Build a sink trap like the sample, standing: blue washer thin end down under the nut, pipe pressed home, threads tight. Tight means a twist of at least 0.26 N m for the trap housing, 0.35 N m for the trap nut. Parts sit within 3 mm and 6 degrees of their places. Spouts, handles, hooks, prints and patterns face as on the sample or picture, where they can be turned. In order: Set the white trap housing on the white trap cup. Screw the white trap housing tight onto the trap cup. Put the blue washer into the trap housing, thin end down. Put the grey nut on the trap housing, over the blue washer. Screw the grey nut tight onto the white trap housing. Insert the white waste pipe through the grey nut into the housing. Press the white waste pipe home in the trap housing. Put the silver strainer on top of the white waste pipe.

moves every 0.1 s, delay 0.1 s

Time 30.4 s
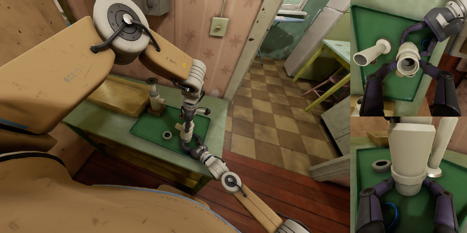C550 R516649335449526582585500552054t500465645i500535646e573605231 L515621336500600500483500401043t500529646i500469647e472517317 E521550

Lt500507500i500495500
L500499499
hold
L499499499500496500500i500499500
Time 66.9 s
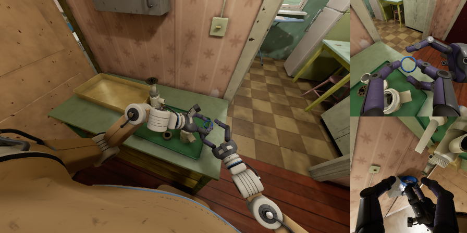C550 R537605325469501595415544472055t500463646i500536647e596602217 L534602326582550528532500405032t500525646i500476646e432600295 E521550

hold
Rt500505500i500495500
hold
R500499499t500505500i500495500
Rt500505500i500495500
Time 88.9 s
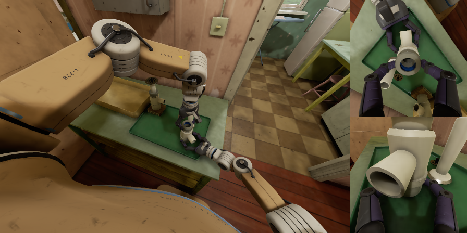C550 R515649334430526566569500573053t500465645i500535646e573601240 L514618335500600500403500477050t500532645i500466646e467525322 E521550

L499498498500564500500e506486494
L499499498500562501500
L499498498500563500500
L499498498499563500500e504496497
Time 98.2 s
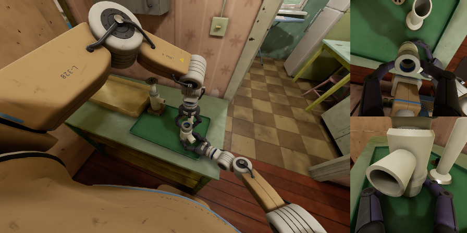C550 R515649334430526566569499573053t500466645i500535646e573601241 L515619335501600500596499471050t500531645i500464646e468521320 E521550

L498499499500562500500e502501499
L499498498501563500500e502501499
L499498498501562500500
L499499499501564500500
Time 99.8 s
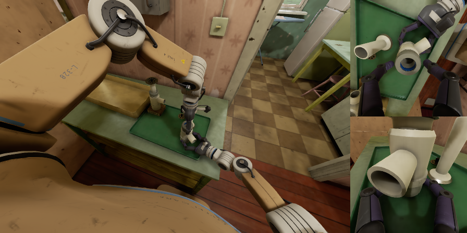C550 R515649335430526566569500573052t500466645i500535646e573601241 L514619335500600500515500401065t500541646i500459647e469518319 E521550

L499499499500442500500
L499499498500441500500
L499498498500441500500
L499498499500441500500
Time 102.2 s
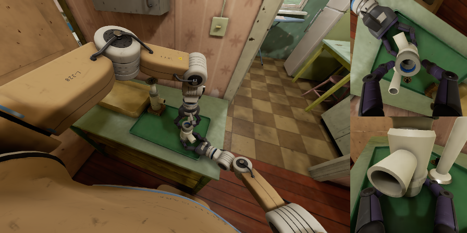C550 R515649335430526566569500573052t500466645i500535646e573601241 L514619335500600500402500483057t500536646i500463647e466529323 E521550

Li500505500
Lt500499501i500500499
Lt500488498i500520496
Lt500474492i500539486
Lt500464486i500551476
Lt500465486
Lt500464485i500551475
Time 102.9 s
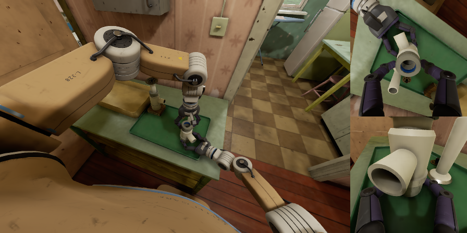C550 R515649335430526566569500573052t500466645i500535646e573601241 L514619335500600500401500483049t500532645i500466646e466529323 E521550

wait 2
L499499500500523500500
L499499500500547500500
L499499499500560500500e506486495
L500499499501560500500
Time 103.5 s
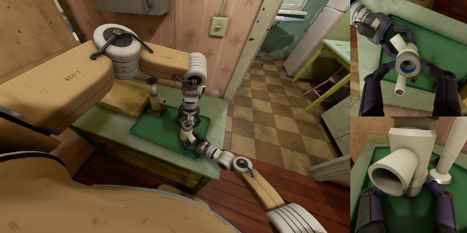C550 R515649335430526566569500573052t500466645i500535646e573600241 L514620335500600500403500524049t500532645i500466646e466526323 E521550

L500498499501561500500
L500499499500560500500
L499499499500560500500
L499499499500561500500e503495497
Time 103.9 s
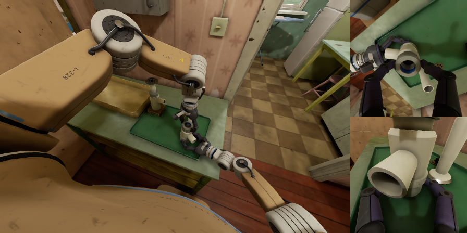C550 R515649335430526566569500573052t500466645i500535646e573600241 L514620336500600500455500589049t500532645i500466646e468521321 E521550

L499499499500560500500e503499498
L500499498500561500500e502501499
L500499498500561500500e501503500
L499499498500562500500
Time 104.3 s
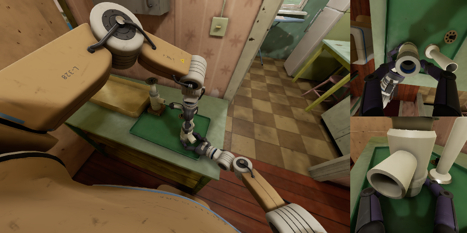C550 R515649334430526566569500573052t500466645i500535646e573601240 L514620336500600500537500593049t500532645i500466646e469521320 E521550

L498499498500561500500e501501500
L499499498500557500500e500503501
L499499499500543500500
L499499498500529500500e501503500
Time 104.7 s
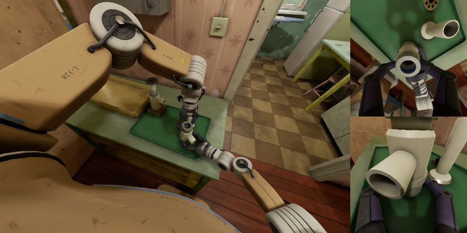C550 R515649334430526566569499573052t500466645i500535646e573601241 L514620336500600500593500536049t500532645i500466646e469521320 E521550

L499499498500519500500
L499499498500517500500
L498499498500517500500
L499499498500517500500e501502500
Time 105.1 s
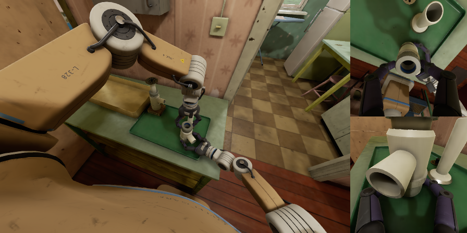C550 R515649334430526566569499573052t500466645i500535646e573601240 L514620336500600500600500508049t500532645i500466646e469520320 E521550

L499499498500517500500
L498499498500517500500e501505501
L498499498500517500500
L499499498500516500500
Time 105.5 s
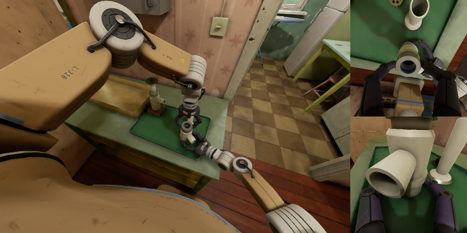C550 R515649334430526566568499573052t500466645i500535646e573601240 L514620336501600500599500483049t500532645i500466646e468521320 E521550

L499499498500517500500e502504500
L499499498500517501500
L498499498500517500500
L498499498500517500500
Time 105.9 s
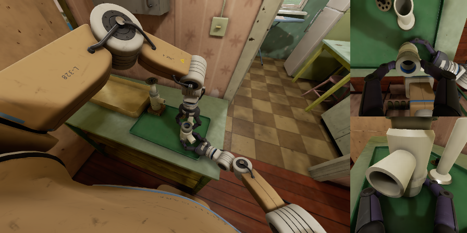C550 R515649334430526566569499573052t500466645i500535646e573601240 L515620336500600500592500460049t500532645i500466646e469521320 E521550

L498499498500517500500
L498499499500517500500e501502500
L498499499500517500500e500507502
L498499499500517500500
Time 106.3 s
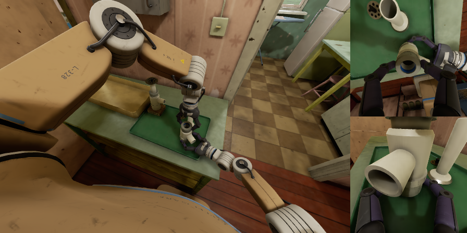C550 R515649334430526567569499572052t500465645i500535646e573601240 L514620336501600500580499440049t500532645i500466646e468521320 E521550

L498499498500514501500
L498499498500510501500
R500498499500500500500 L499499499500500500500
hold
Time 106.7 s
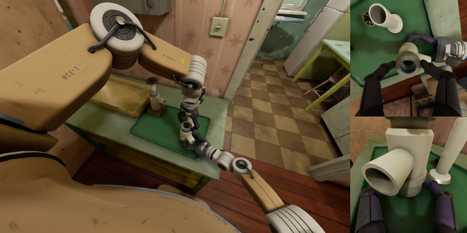C550 R515649335431526567570499572053t500464646i500534645e572601239 L514620336500600500569500428049t500532645i500466646e468521320 E521550

hold
hold
hold
Rt500534488i500454480
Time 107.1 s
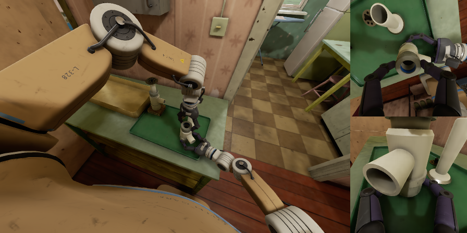C550 R515649335431526568570499572053t500464646i500534645e572601239 L514620336501600500572499431049t500532645i500466646e468521320 E521550

Rt500516497i500477495
Rt500499500i500500501
Rt500498500i500502500
Rt500496500i500504500
Rt500490500i500513500
Rt500489500i500514501
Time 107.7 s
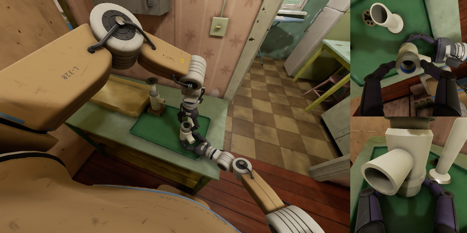C550 R515649335431526567570499572060t500460646i500537646e573601240 L514620336500600500572499430049t500532645i500466646e468521320 E521550

Rt500493500i500509501
Rt500498500i500503500
Rt500501500
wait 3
L500498499500497500500
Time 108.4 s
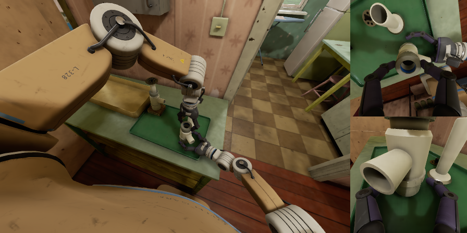C550 R515649335430526567569499572078t500452646i500547646e573601240 L514620336500600500572500430049t500532645i500466646e468521320 E521550

L500498499500492500500
L499498498500487500500
L499498499500483500500
L499498499500480500500
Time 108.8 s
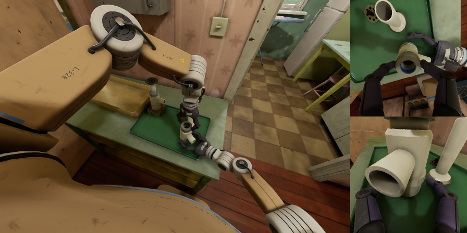C550 R515649335430526567569499572078t500452646i500547646e573601240 L514620335500600500582500443049t500532645i500466646e468522321 E521550

L499498499500480500500
L499499499500480500500
L499499499500480500500
L500499499500480500500
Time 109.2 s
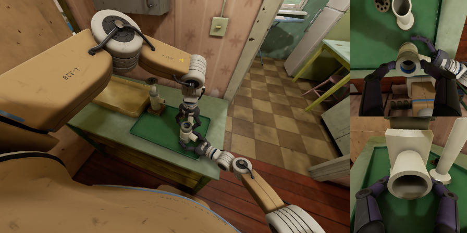C550 R515649335430526567569499572078t500452646i500547646e573601240 L514620336500600500595500469049t500532645i500466646e467524321 E521550

L500498498500480500500
L499498498500482500500
L499498499500486500500
L499499499500492500500
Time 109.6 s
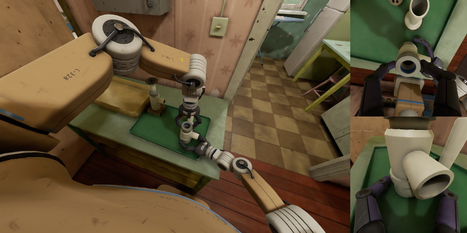C550 R515649335430526567569499572078t500452646i500547646e573601240 L514620336500600499600500493049t500532645i500466646e467525322 E521550

hold
hold
L499498499501500500500
R501498497 Lt500476493i500536488
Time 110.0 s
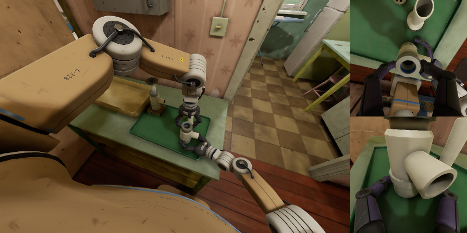C550 R515649335430526567569499572078t500452646i500547646e573601240 L514620336500600500600500496049t500532645i500466646e467525322 E521550

R505496493 Lt500494499i500509499
R511493488501500499500 Lt500502500i500499500
R520486483503501499500 Lt500504500i500497500
R527477481506502497500 Lt500507500i500494500
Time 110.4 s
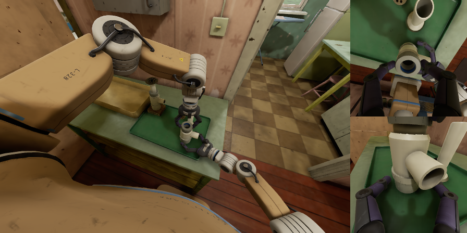C550 R519646331431526568570498572078t500452646i500547646e577603233 L514620336500600500600500496055t500535645i500463646e467525322 E521550

R531468482510503495500 Lt500512500i500489500
R532460485513504493500 L499496499500499499500t500510500i500492500
R530455487513506492500 L498488500500496498500t500505500i500496500
R525452488511508492500 L495482502499489496500
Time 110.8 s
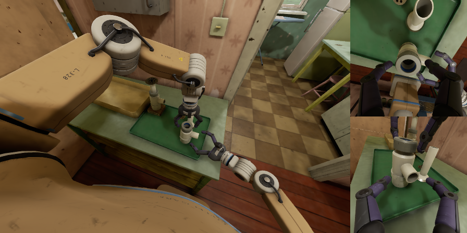C550 R532632325438521575573481566079t500452646i500547646e585606218 L514618336502600500600498498074t500546645i500455647e465524323 E521550

R515453487505510493500 L488485507498473492500
R508460487500510495500e507499479 L485490510498465489500
R501476492e518494494 L489496507498476492500
Re528489506 L496498502499491496500
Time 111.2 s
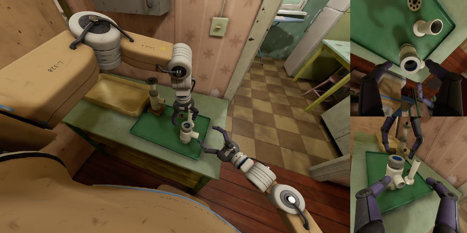C550 R537617320449524582578473556079t500452646i500547646e590605209 L511614339513599500593487534074t500545646i500455647e453524328 E521550

R501498500500501500500e530486512
R501499499e530484514
Re527483515
Re525483516
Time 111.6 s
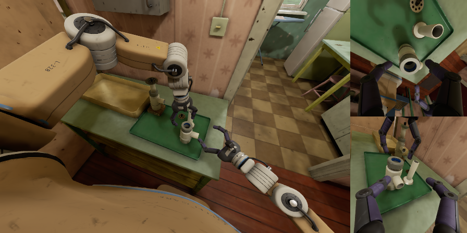C550 R537617320449524583579473556079t500452646i500547646e601599213 L511614339514599500593487535074t500545646i500455647e451525328 E521550

Re522482518
Re520481519 Lt500498500i500501500
R496493496497502500500e513486515 L494501503498486496500t500487500i500512500
R491485490491506501500e504495509 L486506510494466489500
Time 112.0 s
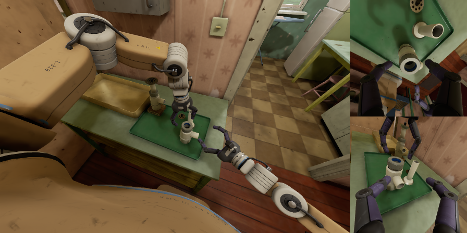C550 R537616320450525583579474555079t500452646i500547646e609592220 L510614340515599500590486541068t500542646i500457647e449525329 E521550

R484482485487510502500e495503507 L480509514489451483500t500488500i500512500
R480484485485511502500e487507510 L478511516485447481500t500499500i500502500
R480487487485511502500 L481511515482449482500t500490498i500516497
R481489487486511503500 L484511514479449482500t500497500i500505500
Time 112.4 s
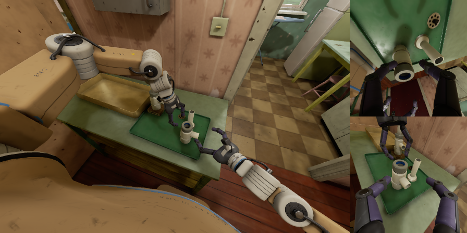C550 R531610315461540583587487547079t500452646i500547646e606595223 L504619346539592501537484592047t500532645i500468646e427537331 E521550

R482490488487511503500 L488510512476451483500t500488498i500517496
R482490488488511503500e472509522 L490510510473453483500t500478493i500530488
R484490490490510502500e481497535 L492510510471454484500t500502501i500497501
R489494491492507501500e493484543 L494509509469456484500
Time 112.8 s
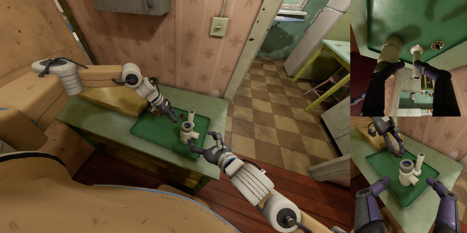C550 R524607311471552580594498535079t500452646i500547646e596598232 L500623351558581501470520593005t500514642i500492640e412549327 E521550

R495497493495504500500e499483535 L497509508466457484500
R499499496498502500500e499491516 L500508506464460484500
R500499497e498499503 L501508505462462485500
L502508504460463485500
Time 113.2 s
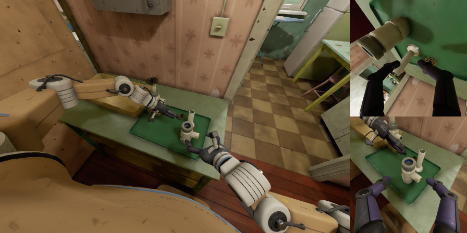C550 R523607309474556579595500532079t500452646i500547646e596593241 L500627355573568502438566541039t500528646i500473646e406560321 E521550

L503509504458465485500
L505508503457467485500
L506508503455469486500
L507508503454471486500
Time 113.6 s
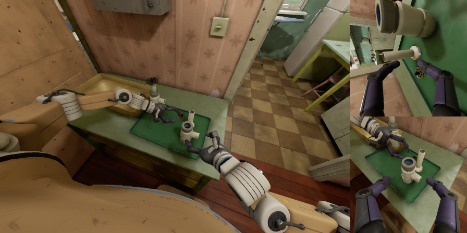C550 R523607309474556579595500532079t500452646i500547646e596593240 L502630357585553502451580465039t500528646i500473646e406570317 E521550

L507508503453473486500
L508508503452475486500
L510509503451478486500
L513510503451480486500
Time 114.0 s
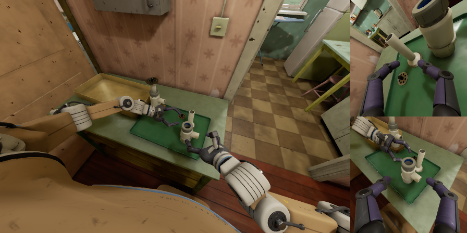C550 R523607310474556579595500532079t500452646i500547646e596593240 L505634359593538502486541410039t500528646i500473646e413580313 E521550

L516509502460485488500
L518507500474491492500
L515503500487496496500
hold
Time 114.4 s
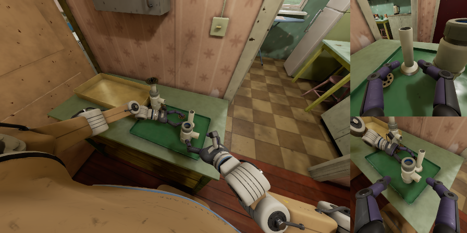C550 R523607310474556579595500532079t500452646i500547646e596593240 L511637360596527503502501400039t500528646i500473646e425584313 E521550

hold
hold
hold
hold
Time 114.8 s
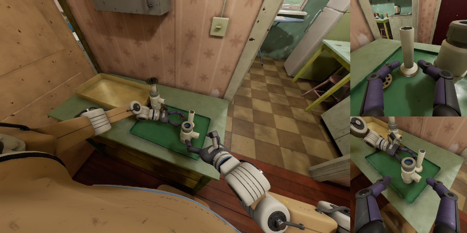C550 R523607310474556579595500532079t500452646i500547646e596593240 L511637360596527503503501400039t500528646i500473646e425584313 E521550

L502498499
hold
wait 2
L505500498500499500500
L510501498
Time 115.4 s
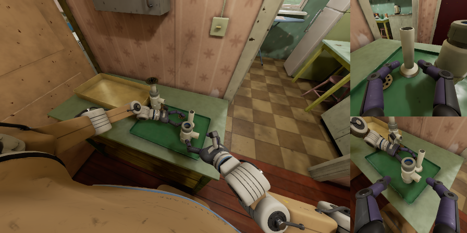C550 R523607309474556579595500532079t500452646i500547646e596593240 L512637360596527503503501400039t500528646i500473646e426584313 E521550

L517503499499500501500
L521504500
L520504499
L514502498
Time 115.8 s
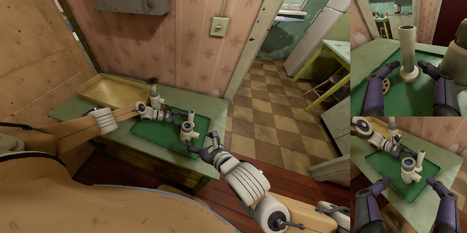C550 R523607310474556579595500532079t500452646i500547646e596593240 L519640360596528503503500400039t500528646i500473646e436583315 E521550

L506500499
L502499499
L500498498
Lt500495500i500505500
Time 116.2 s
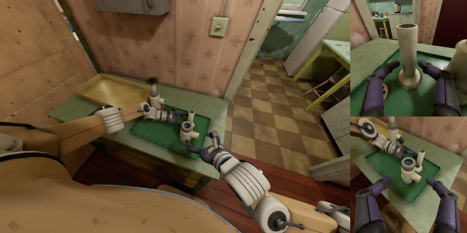C550 R523607310474556579595500532079t500452646i500547646e596593240 L522640360596528503503500400039t500528646i500473646e438583315 E521550

hold
hold
Lt500495500i500505500
Lt500495500i500505500
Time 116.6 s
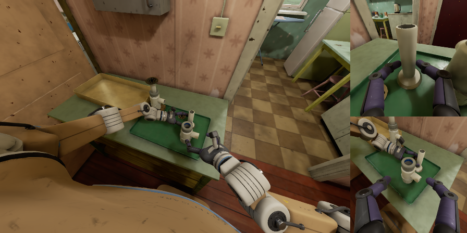C550 R523607309474556579595500532079t500452646i500547646e596593240 L522640360596528503503500400030t500523646i500477647e438583315 E521550

Lt500498499i500504499
Lt500493497i500513495
Lt500487494i500522491
Lt500484494i500524490
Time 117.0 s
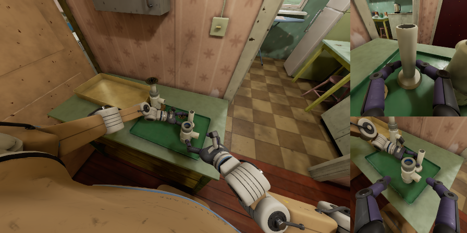C550 R523607309474556579595500532079t500452646i500547646e596593240 L521640360596528503503500400027t500522645i500479646e438583315 E521550

Lt500484494i500523491
hold
Lt500485495
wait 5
L500498497
hold
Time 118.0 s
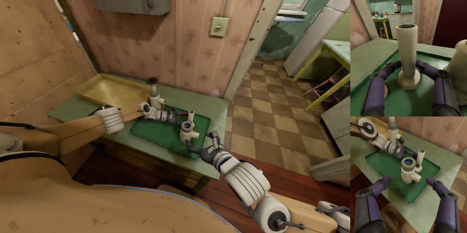C550 R523607309474556579595500532079t500452646i500547646e596593240 L522640360596528503503500400026t500521645i500479646e438583315 E521550

hold
hold
L500488498503500500500
L500476498508501499500
L500465499523503497500
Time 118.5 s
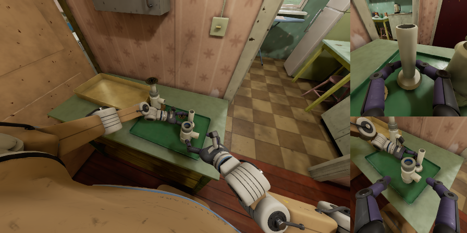C550 R523607309474556579595500532079t500452646i500547646e596593240 L522637360596527504503504400026t500521645i500479646e432584314 E521550

L500460499538506495500e467500496
L501460499549506495500
L502463497554506495500
L501468493556504496500
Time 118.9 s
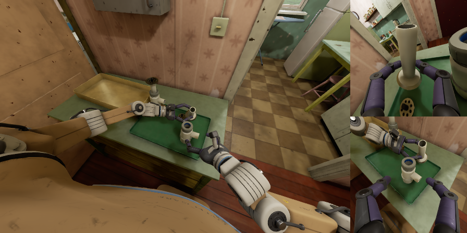C550 R523607309474556579595500532079t500452646i500547646e596593240 L522621360598517510497563422026t500521645i500479646e420584312 E521550

L499470490556502497500
L496474486555500498500
L495474482557498499500
L494476479556496500500
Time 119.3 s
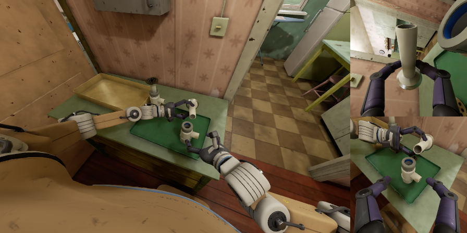C550 R523607309474556579595500532079t500452646i500547646e596593240 L521610356598502517499599490026t500521645i500479646e411585308 E521550

L494478477556494501500e484500492
L493480476555492502500e486499493
L493480474555490503500
L493480473555488504500
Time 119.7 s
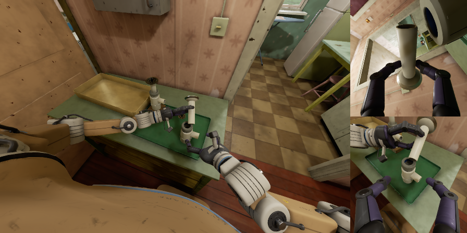C550 R523607310474556579595500532079t500452646i500547646e596593240 L518601347596488524494577563026t500521645i500479646e404585305 E521550

L492482473555487505500
L492486474551486505500
L493491476546485505500
L496499483533489504500
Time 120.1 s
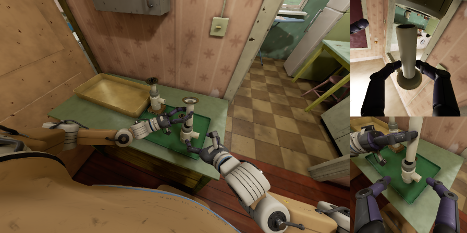C550 R523607310474556579595500532079t500452646i500547646e596593240 L514596337592475530474517595026t500521645i500479646e401587300 E521550

L498505490518494502500
L500506496507498501500
L501502498502499500500
hold
